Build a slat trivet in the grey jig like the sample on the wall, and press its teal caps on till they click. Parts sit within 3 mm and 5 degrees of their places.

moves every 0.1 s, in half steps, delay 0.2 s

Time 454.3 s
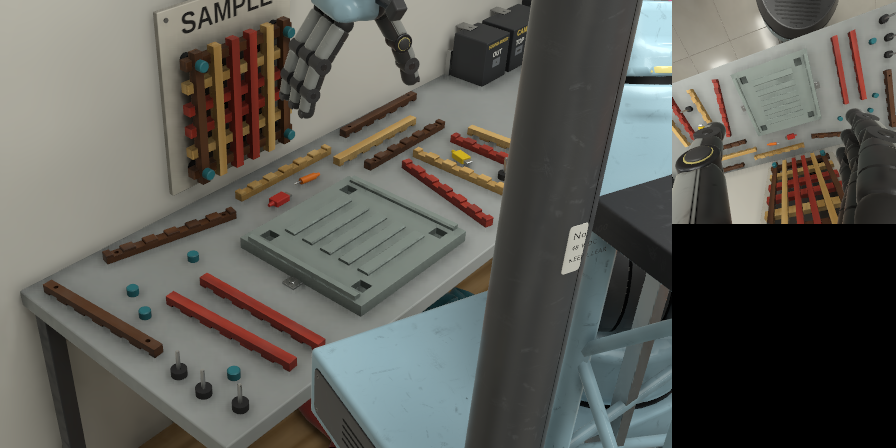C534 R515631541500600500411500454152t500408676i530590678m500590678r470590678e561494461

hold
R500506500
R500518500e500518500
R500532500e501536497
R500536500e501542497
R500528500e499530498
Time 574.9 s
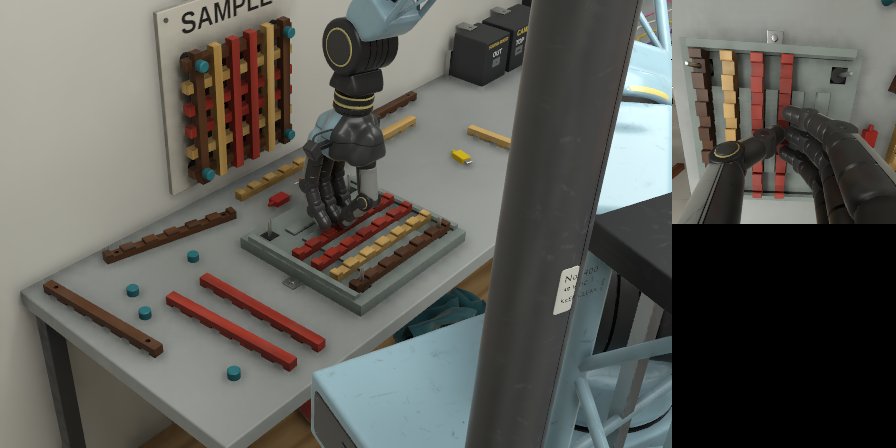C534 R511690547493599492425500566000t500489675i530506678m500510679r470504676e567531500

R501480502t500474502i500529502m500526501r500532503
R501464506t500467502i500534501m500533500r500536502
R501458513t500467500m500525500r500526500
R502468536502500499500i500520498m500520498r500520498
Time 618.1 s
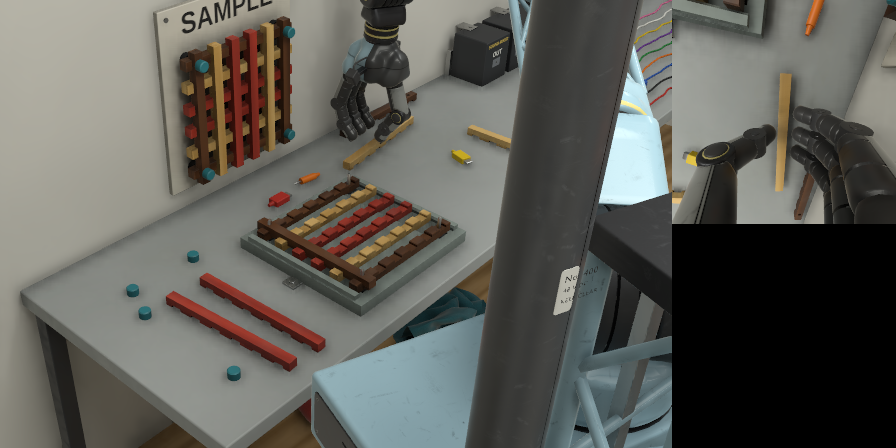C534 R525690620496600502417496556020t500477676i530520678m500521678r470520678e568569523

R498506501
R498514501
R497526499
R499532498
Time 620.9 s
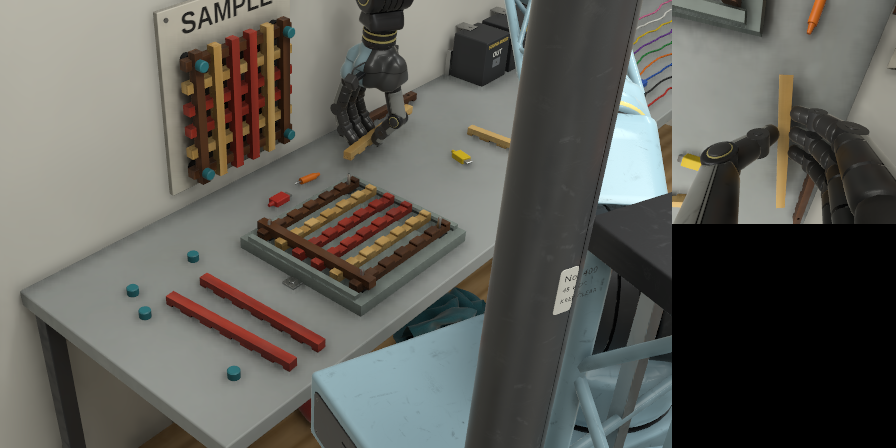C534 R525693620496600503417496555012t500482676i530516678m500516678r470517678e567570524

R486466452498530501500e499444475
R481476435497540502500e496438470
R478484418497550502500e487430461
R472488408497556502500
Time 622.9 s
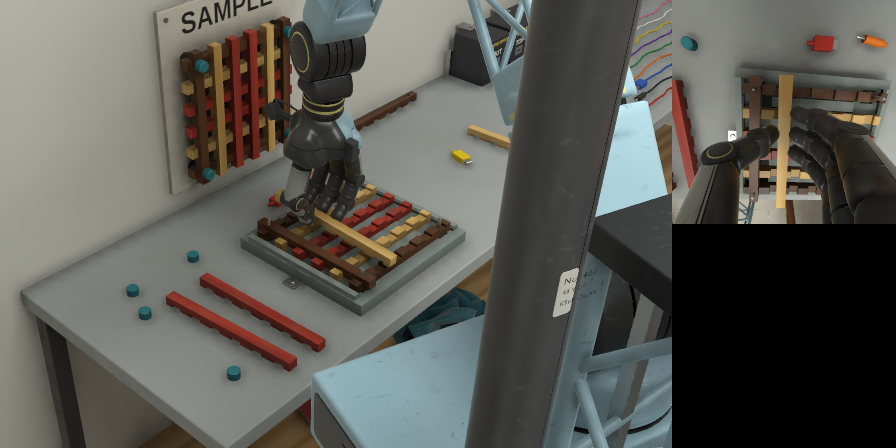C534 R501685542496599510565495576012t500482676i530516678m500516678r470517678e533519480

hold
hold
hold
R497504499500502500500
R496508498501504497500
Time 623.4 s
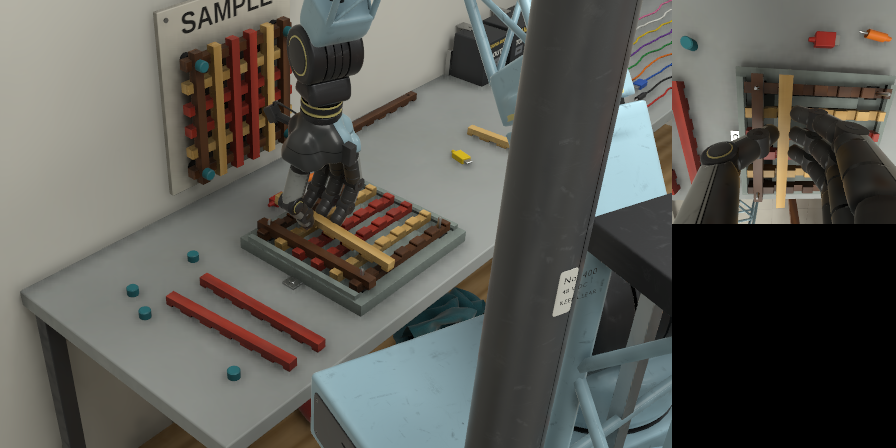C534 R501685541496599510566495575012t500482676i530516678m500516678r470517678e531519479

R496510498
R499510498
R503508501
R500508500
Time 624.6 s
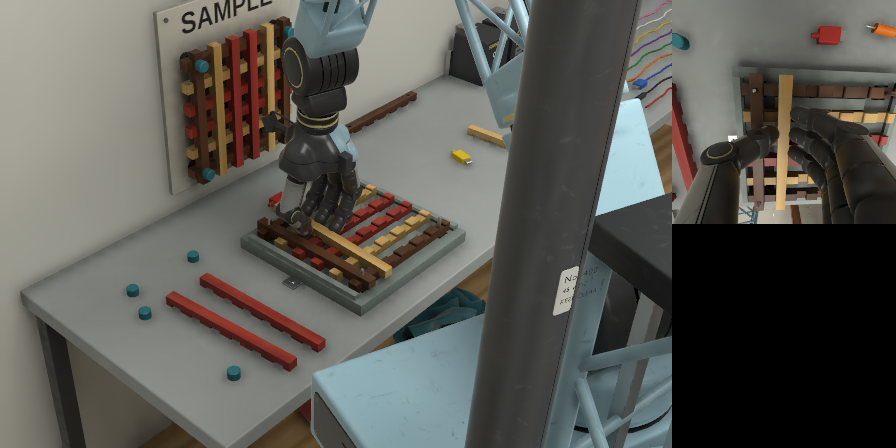C534 R501689541498599510568494573011t500482676i530516678m500516678r470517677e528521481

Rt500499500i500501500m500501500r500501500
hold
Rt500499499i500501500m500501500r500501500
Ri500501500m500501500r500502500
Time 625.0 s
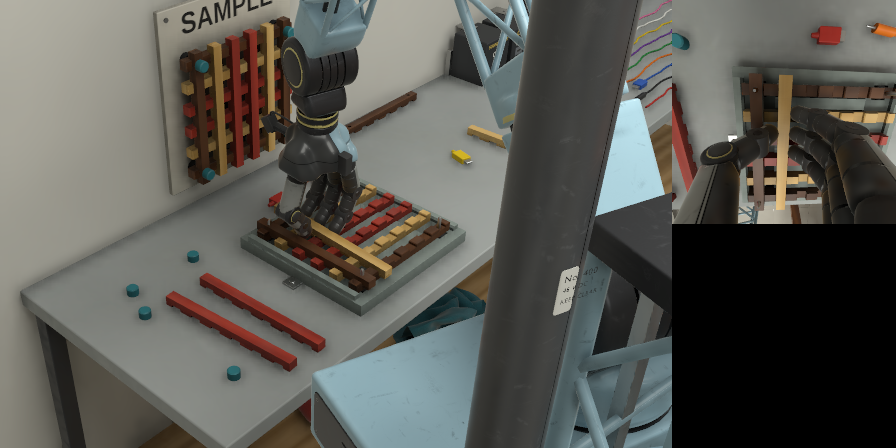C534 R501689541498599510568494573014t500480676i530517678m500517679r470517677e528521481

Rt500499500i500501500m500501500
R500500500t500499500
R503496501r500502501
Rt500498501
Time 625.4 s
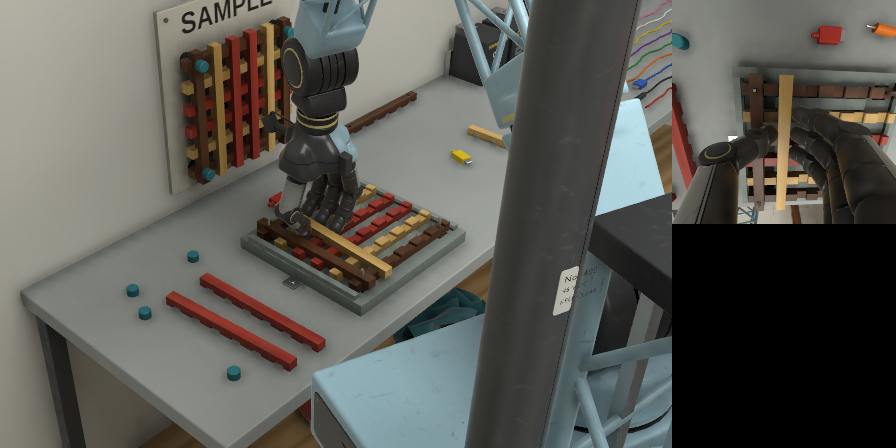C534 R501689541498599510568494573015t500480675i530518678m500518679r470518677e528521481

Ri500501500m500501500
Rt500499500r500499500
Rr500499500
R500498500t500499500i500502500m500502500r500501500
R498488501
R498478501
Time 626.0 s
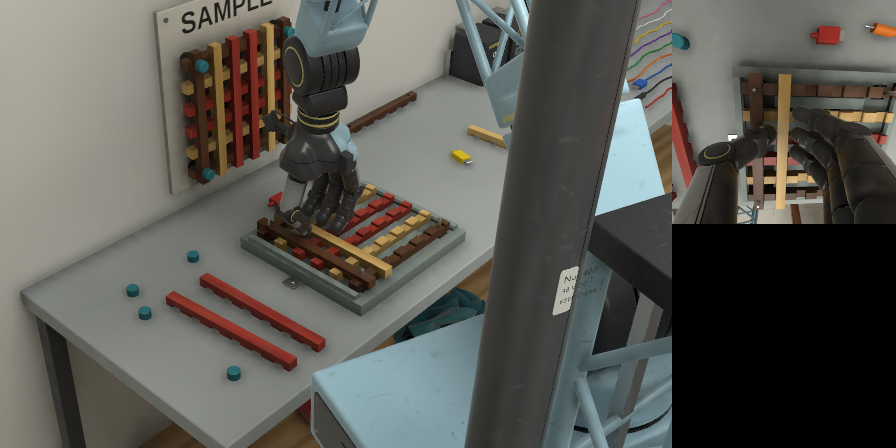C534 R501689541498599510568494573018t500478676i530519678m500519679r470519678e528521481

R496470498
R491468489
R477478469499498498500
R464488449498498497500
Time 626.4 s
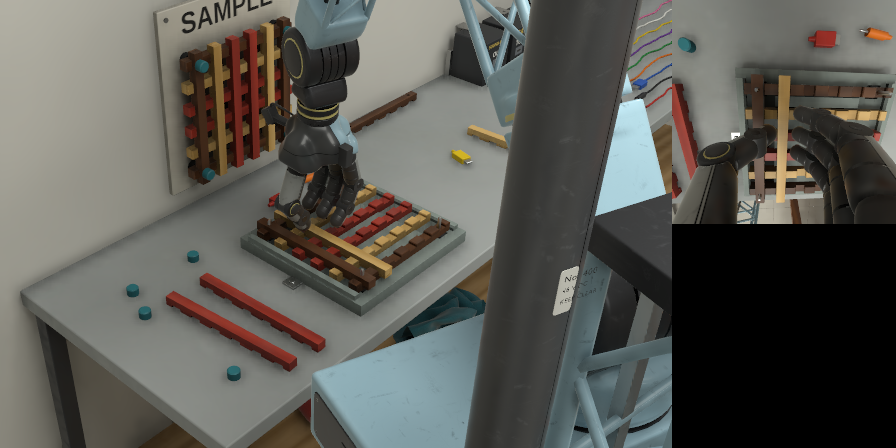C534 R500685541498599510568494573020t500478676i530521678m500521679r470520678e529518478

R447496429495496496500
R437502412495494496500
R432512403495494496500e453498463
R431520406495496496500
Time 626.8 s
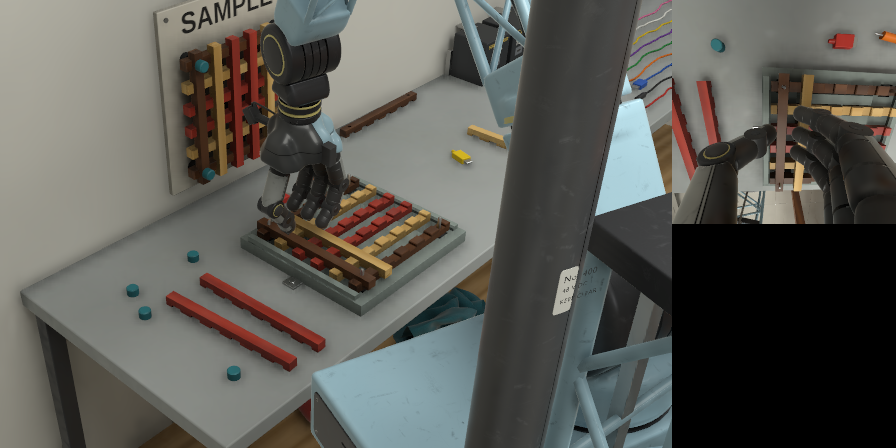C534 R493682531499600509566494575020t500478676i530521678m500521679r470521678e525515471

R443532422494496497500
R455536438
R471532459496498498500
R484522477
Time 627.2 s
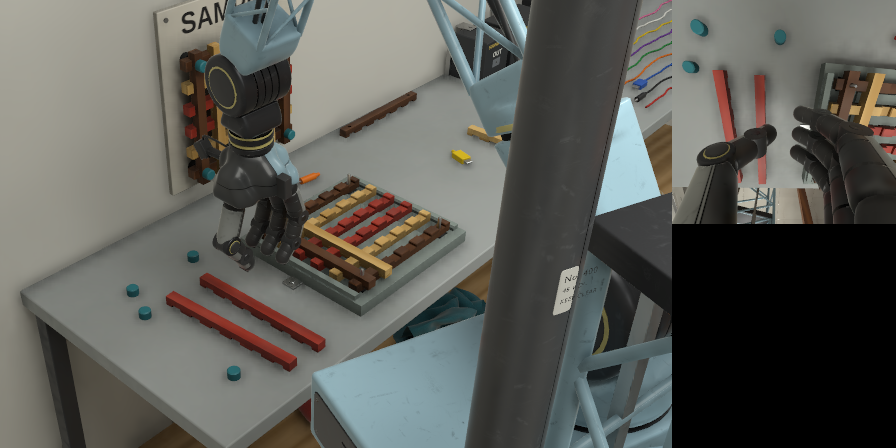C534 R480685512502600505563495577020t500478676i530521678m500521679r470521678e514516464

R495512491
R499504498
hold
hold
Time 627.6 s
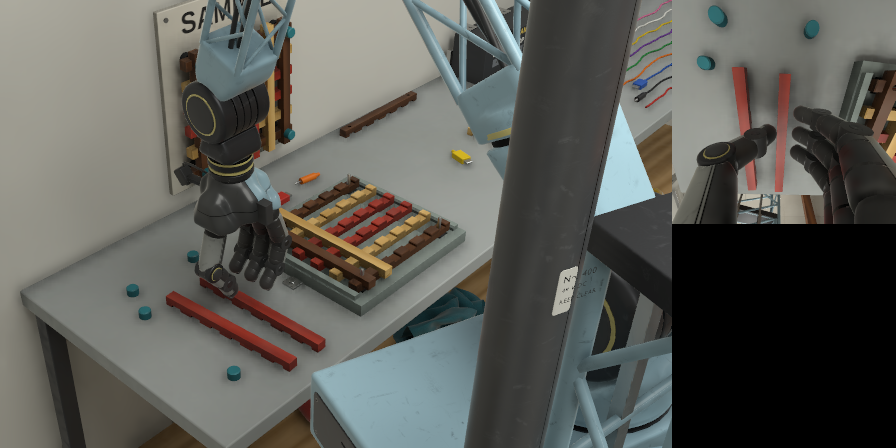C534 R475691506503600504563495578020t500478676i530521678m500521679r470521678e508519464

R500506500
R500514500
R500524500498498501500
R500530500
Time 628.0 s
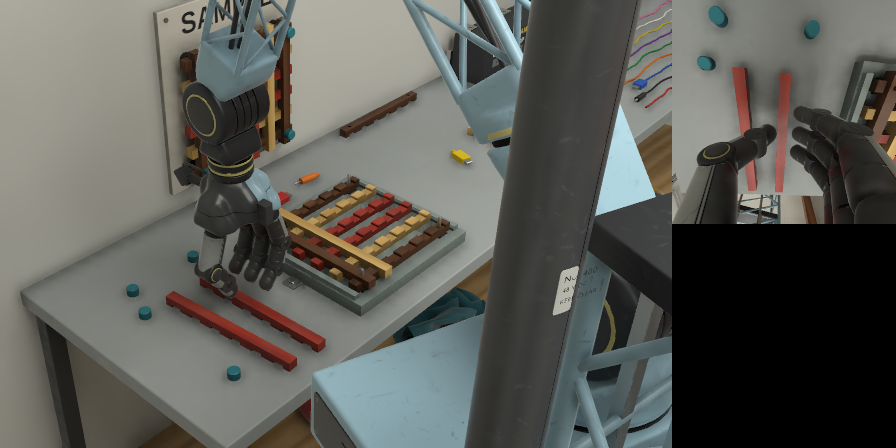C534 R475691506503600504563495578020t500478676i530521678m500521679r470521678e508519464

R500528500
R499520498
hold
hold
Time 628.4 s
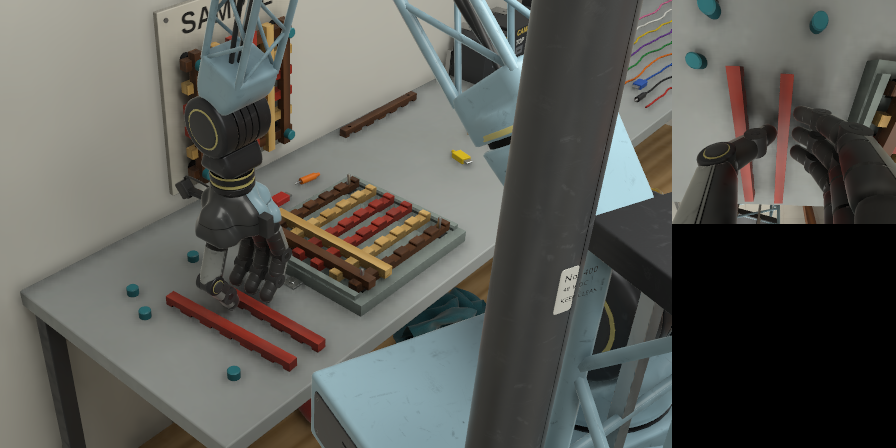C534 R475697506503600503562496578020t500478676i530521678m500521679r470521678e506523467

hold
hold
Rt500504500i500496500m500495499r500497500
Rt500505500i500495500m500494499r500496500
Rt500505500i500495500m500494500r500496500
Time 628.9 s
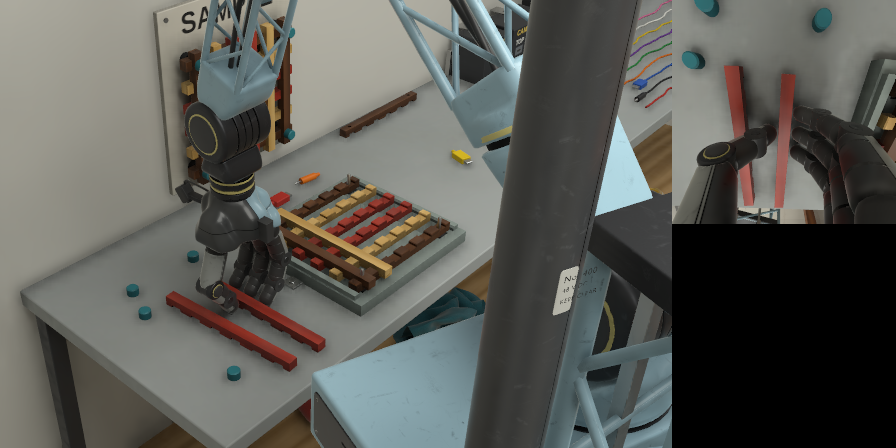C534 R475698506502600503562496578020t500478676i530521678m500521679r470520678e505523468

Rt500501500i500494500m500499500r500496500
Ri500499500r500499500
Rt500505498i500498499m500498499
Rt500509497i500497498m500496499r500498499
Rt500512495i500495497m500494498r500496498
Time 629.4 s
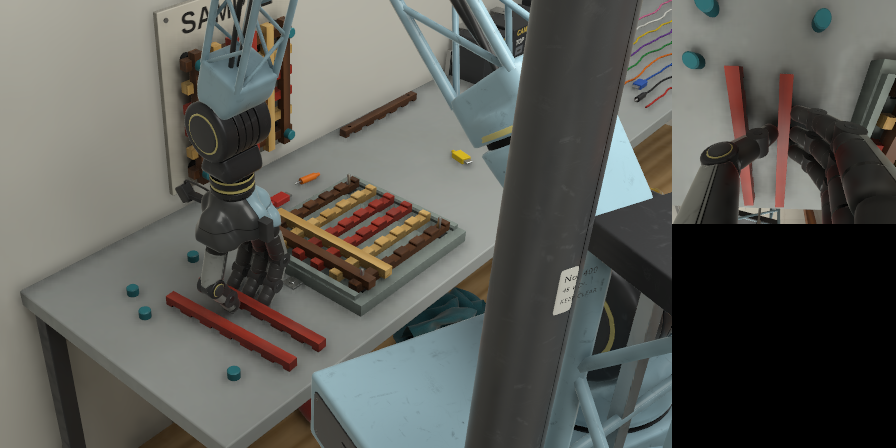C534 R475698506502600503562496578014t500480676i530516679m500517678r470517678e506523468

Rt500510496i500494498
Rr500495498
Rm500494498
hold
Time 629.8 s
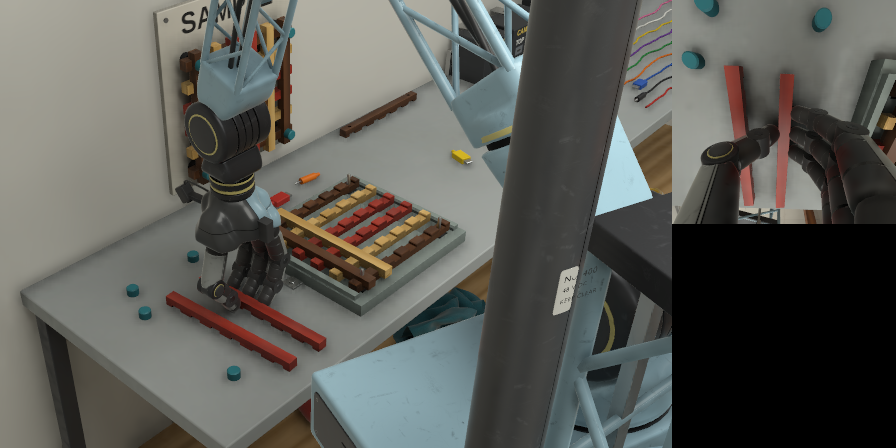C534 R475698506502600503562496578011t500482676i530517678m500517678r470517678e505523468

hold
R500488500
R500474500
R500450500
R504432502
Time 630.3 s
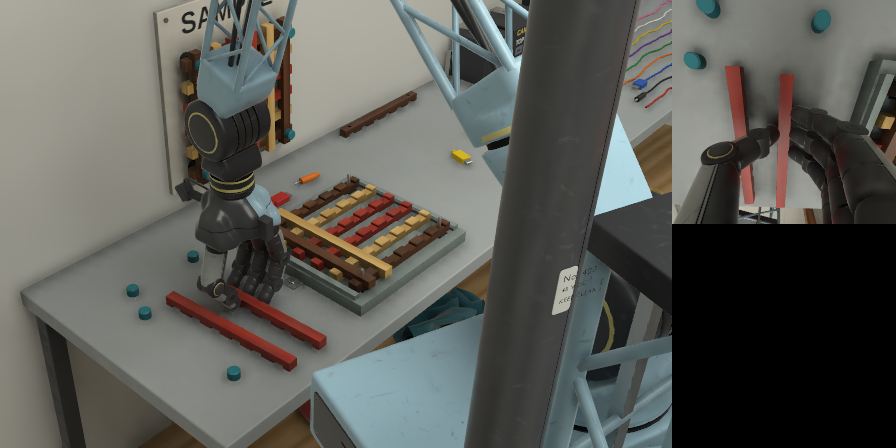C534 R475696506502600503562496578011t500482676i530516678m500517678r470517678e506523467

R510432513
R521444527500502500500
R539460551501502502500
R558472575502502503500
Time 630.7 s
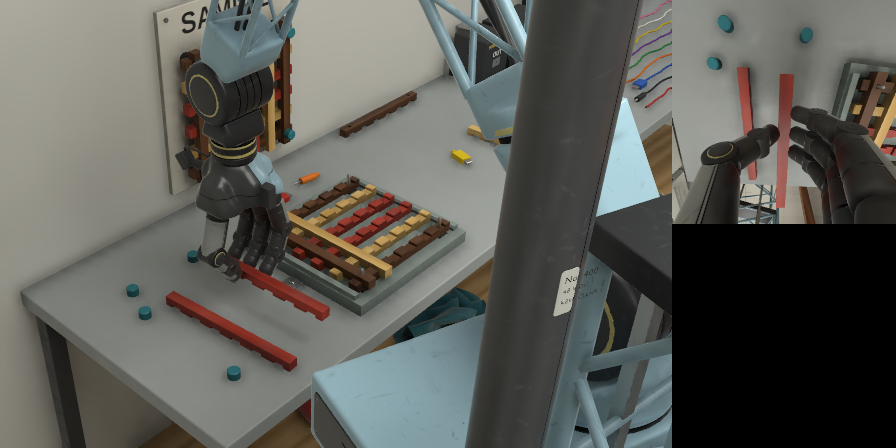C534 R476683508502600504562496578011t500482676i530516678m500517678r470517678e512515462

R572486592505504504500
R574498600505504504500e556508553
R574508600505502504500e556516560
R576516599503502505500
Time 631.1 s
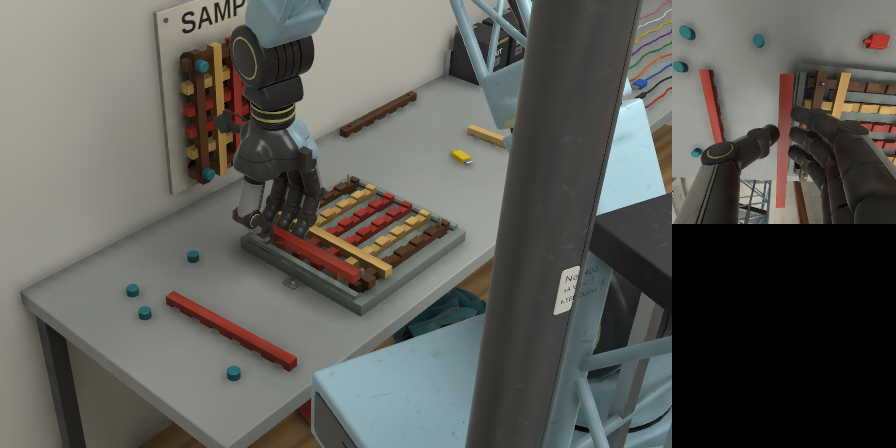C534 R489679524500600506564496577011t500482676i530516678m500517678r470517678e522513465

R565524585503504505500
R554526568504504502500
R536522546
R521516527503500501500
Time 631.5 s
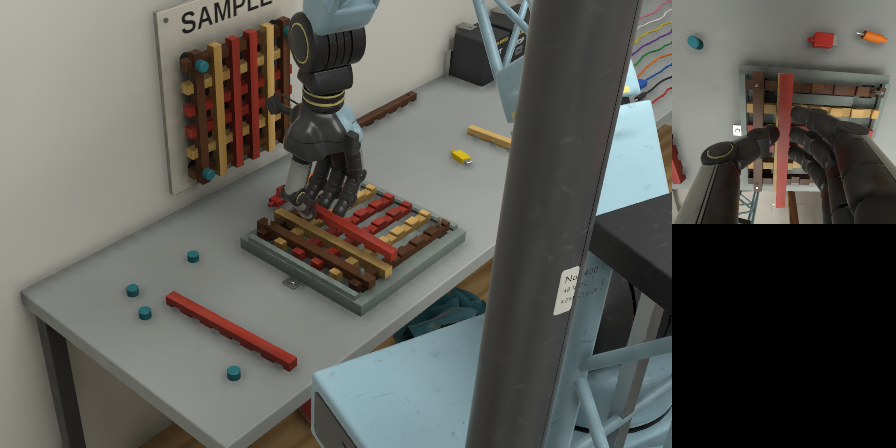C534 R503683543497600507566497575011t500482676i530516678m500517678r470517678e534517478

R509508511
hold
hold
hold
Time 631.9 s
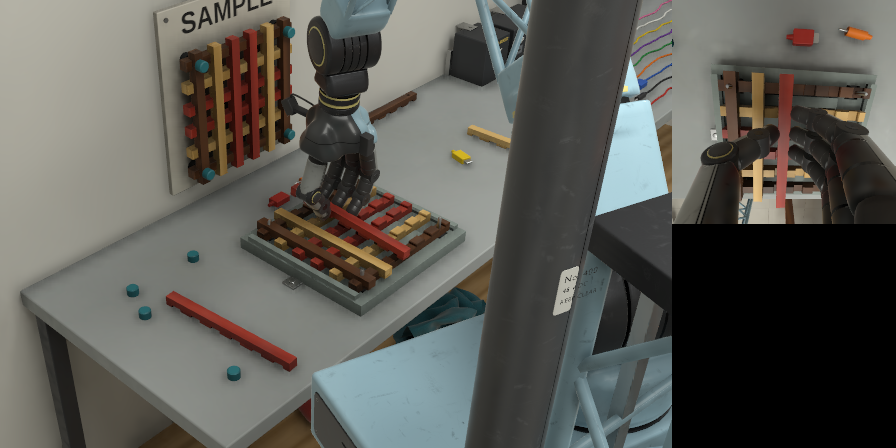C534 R507685548496600509566496575011t500482676i530516678m500517678r470517678e536520484

hold
R499504498502504499500
R498508497503506498500
R498510497
R501510497
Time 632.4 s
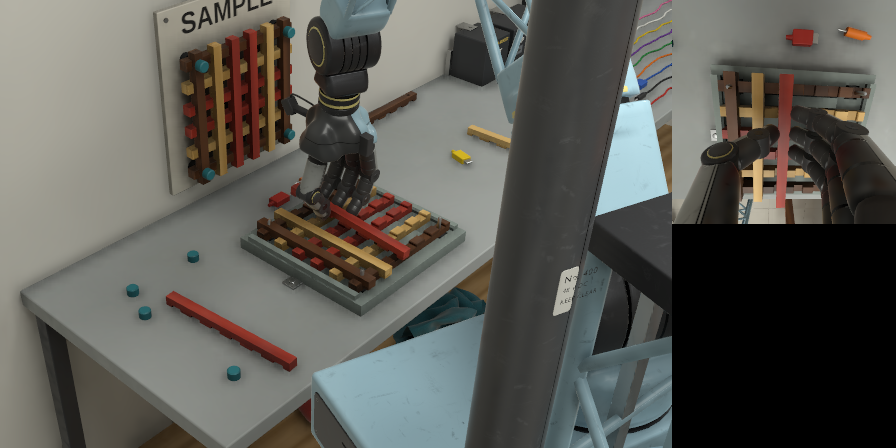C534 R507686548496600509567495574011t500482676i530516678m500517678r470517678e536520483

R502510499
R500508500
R498508501
R500508500
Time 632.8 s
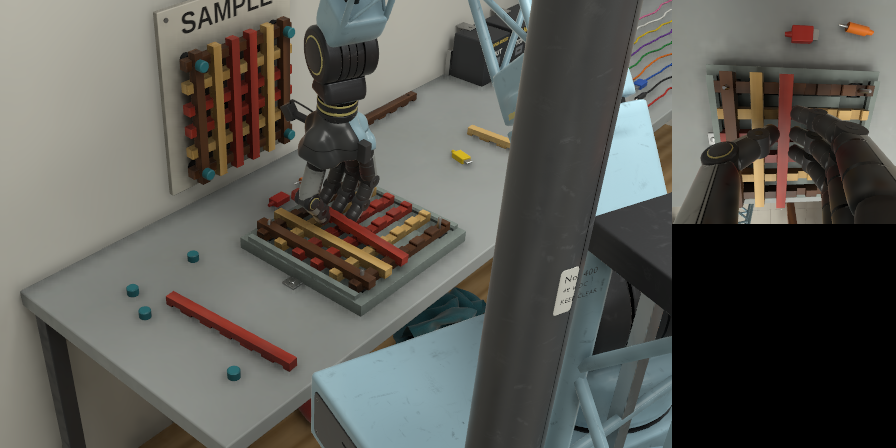C534 R507688548497599510568494573011t500482676i530516678m500517678r470517678e533521484

hold
R500500500
hold
hold
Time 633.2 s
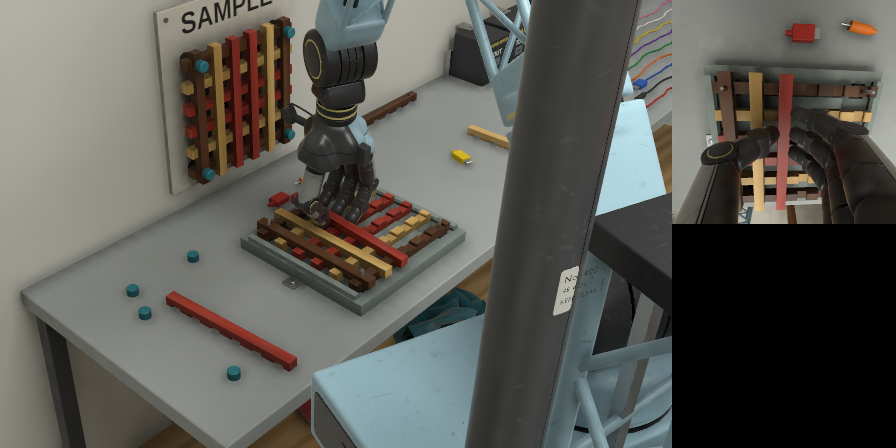C534 R507689548498599510568494573011t500482676i530516678m500517678r470517677e533522484

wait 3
Rt500507498i500495498m500495498r500496499
Rt500502499i500498499m500498499r500499499
Rt500499500i500501500m500501500r500501500
hold
Ri500501500m500501500r500501500
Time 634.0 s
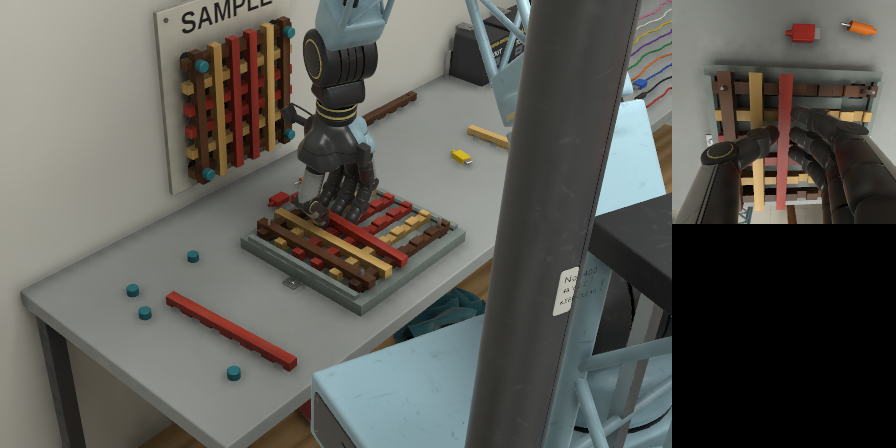C534 R507689548498599510568494573012t500481676i530516678m500517678r470517677e533522484

Rt500499500i500501500m500501500r500502500
Ri500502500m500502500
Rm500501500r500502500
Rt500499499i500501500
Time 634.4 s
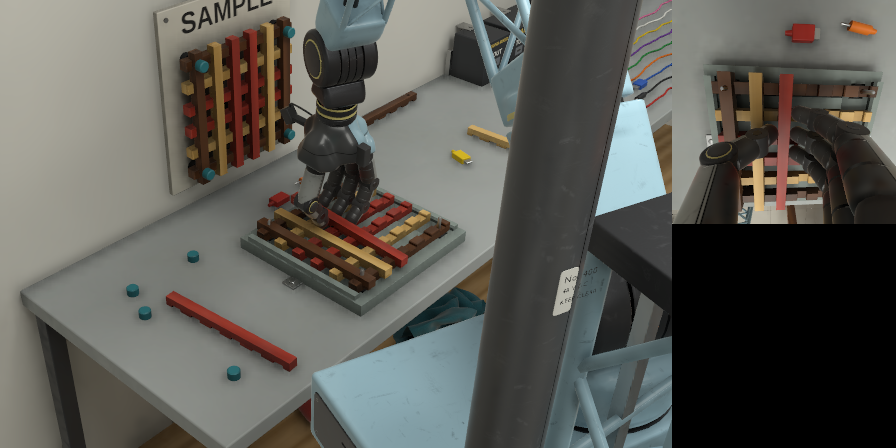C534 R507689548497599510568494573015t500480676i530518679m500518678r470518677e533522484

R500498500
R502494499
Rt500499500i500501500r500499500
R500498500
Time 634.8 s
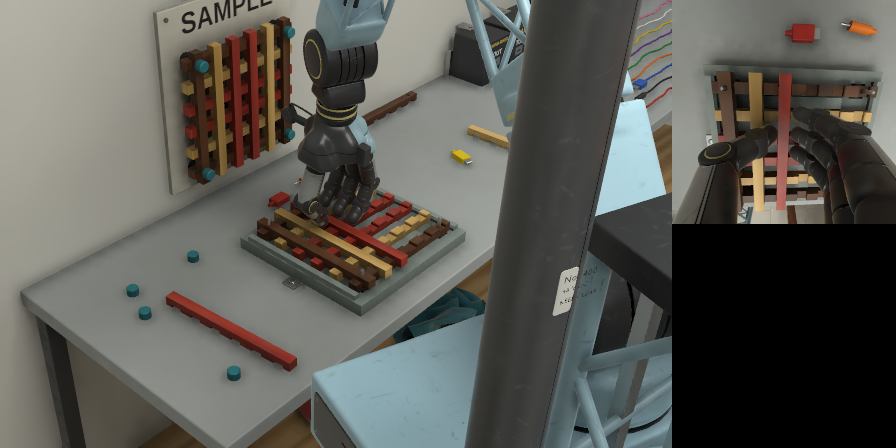C534 R507689548497599510568494573017t500480675i530519679m500519678r470520677e533522484

Rr500499501
Rt500499501
R500498500t500498501m500501500r500501501
R501486502r500501500
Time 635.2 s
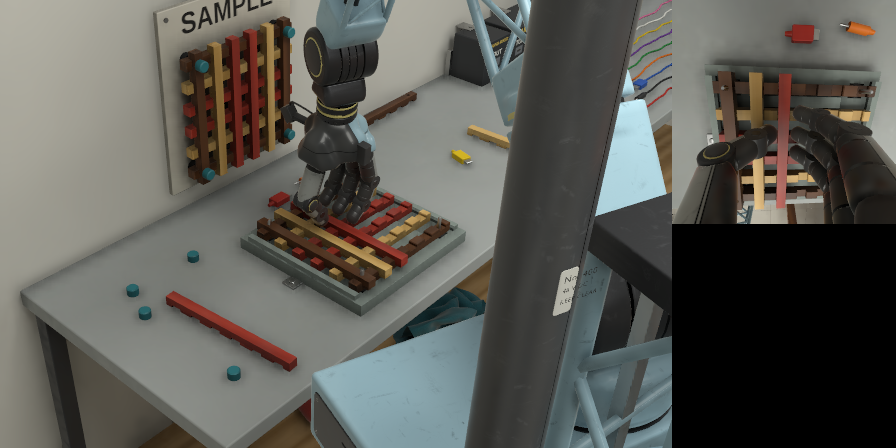C534 R507688548497599510568494573017t500479675i530520679m500519678r470519677e533522484

R500474500
R495464491
R483464480499498498500
R464474458498496497500
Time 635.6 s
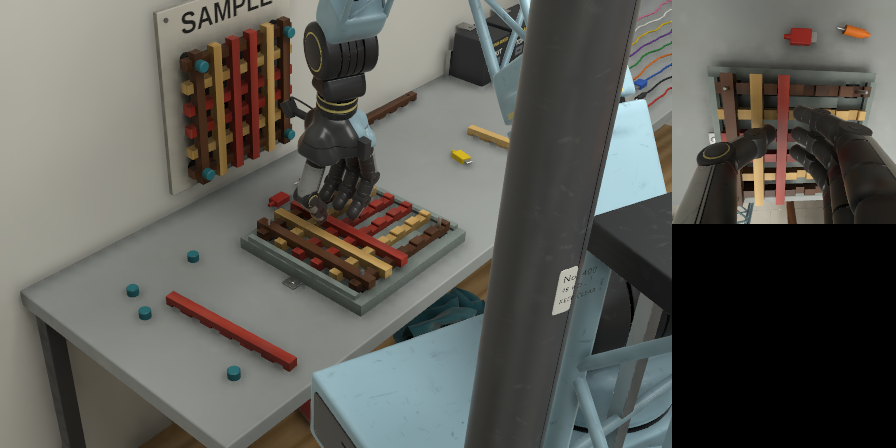C534 R507686548497599511568494573019t500478676i530520679m500520678r470520678e534520482

R446486434496496498500
R430494411496496498500
R420498398495494496500
R414502392495494496500
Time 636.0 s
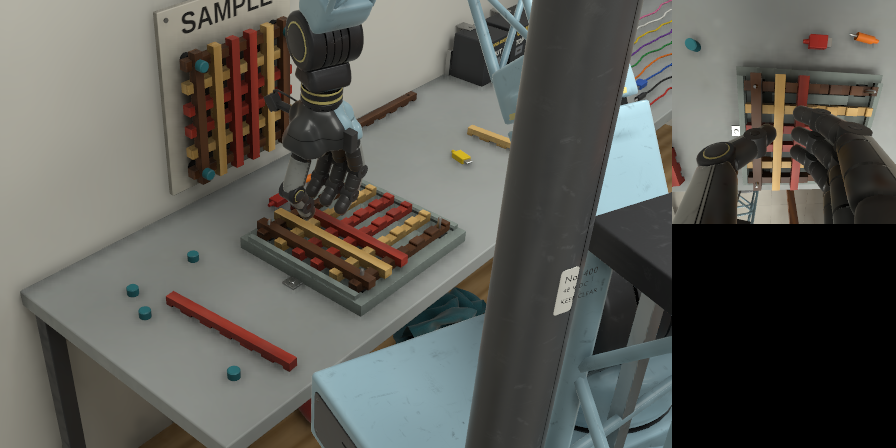C534 R500680540498600509566494575019t500478676i530520679m500520678r470520678e530516475

R415508394495494496500
R418518395495494496500
R420528398495494496500e441512467
R427538410496494498500
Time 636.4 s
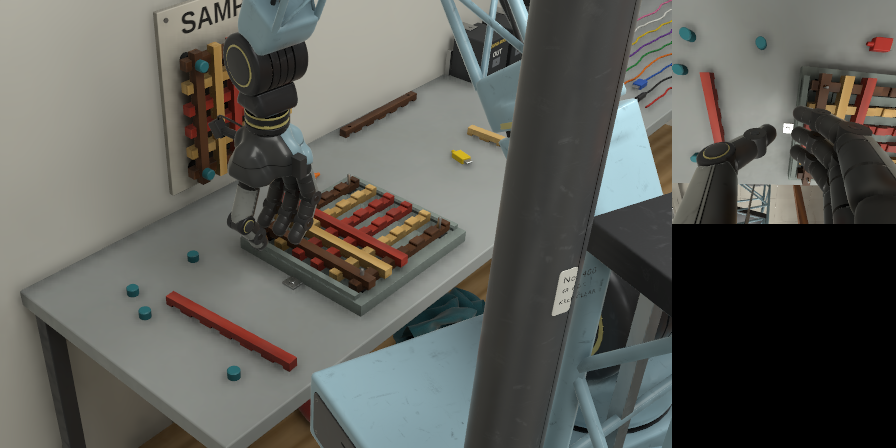C534 R483680518501600507563494577019t500477676i530520679m500520678r470520678e518513463

R442540427497494499500
R462532450497496499500
R478522471
R491512489
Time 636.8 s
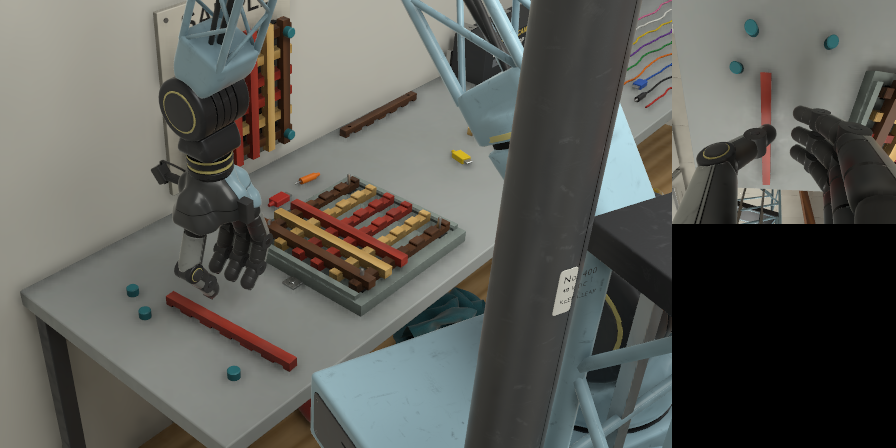C534 R468688499503600505560495580019t500477676i530520679m500520678r470520678e506517457

R498504497498500501500
hold
hold
hold
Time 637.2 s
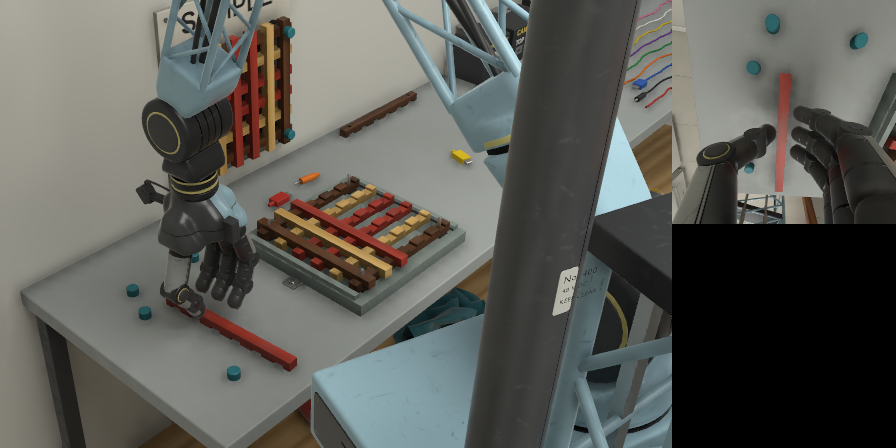C534 R465691495503600504559495581020t500477676i530520679m500520678r470520678e502519457

hold
R501506502
R501514502
R501526502
R500532500
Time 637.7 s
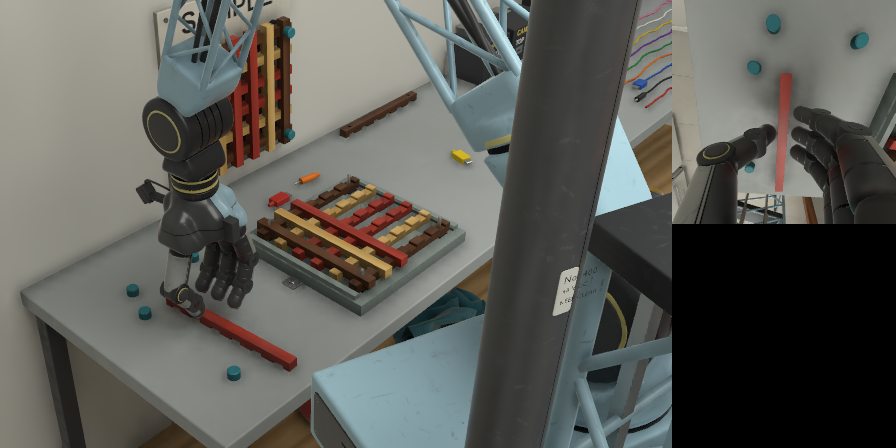C534 R465691495503600503559496581020t500477676i530520679m500520678r470520678e502519457

R500528500
R500518500
R500508500
hold
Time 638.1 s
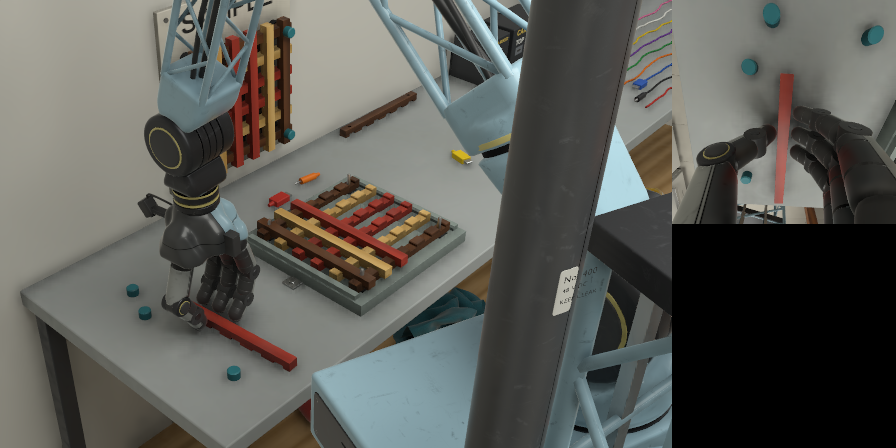C534 R465697496503600503559496581020t500477676i530520679m500520678r470520678e499523460

hold
Rt500504500i500495500m500496500r500496500
Rt500505500i500494500m500494500r500495500
Rt500505500i500494500r500495500
Rt500501500i500498499m500494500r500495500
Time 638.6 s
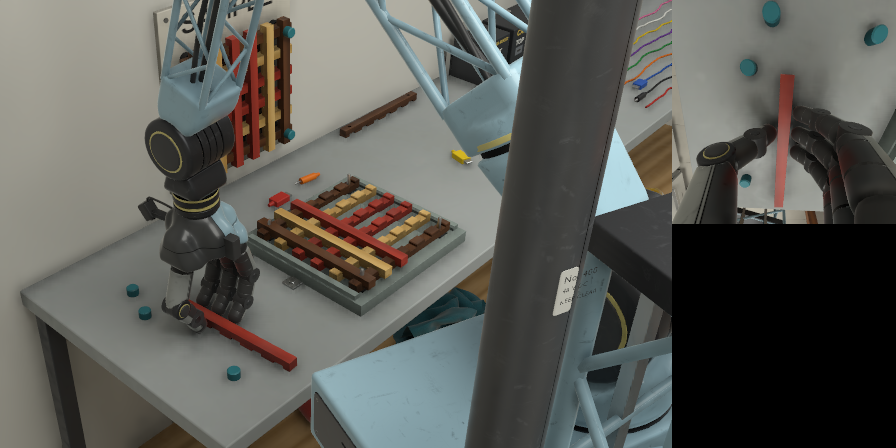C534 R465698496503600503559496581018t500478676i530519679m500519678r470520678e498524460

Rt500503499i500497499m500498499r500499500
Rt500506497i500496498m500497498r500498498
Rt500510496i500494498m500496498r500497498
Rt500511496m500495498r500496498
hold
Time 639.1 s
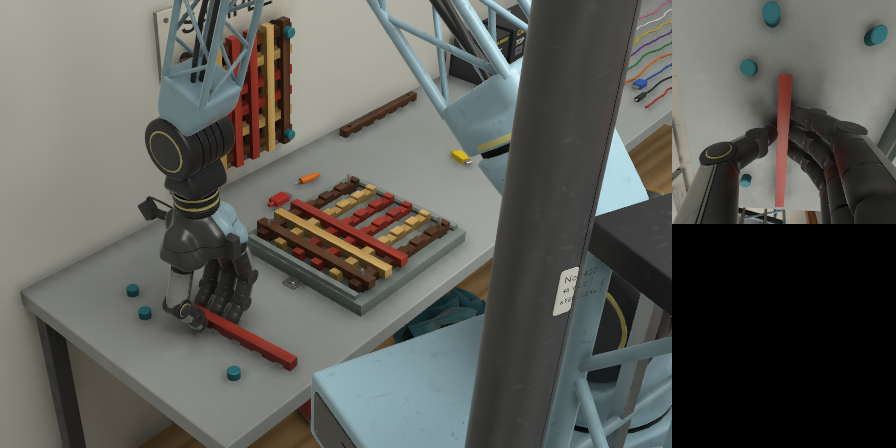C534 R465698496503600503559496581013t500480676i530515679m500516679r470516678e499524460

Rr500495498
hold
hold
R503490501
R503476501
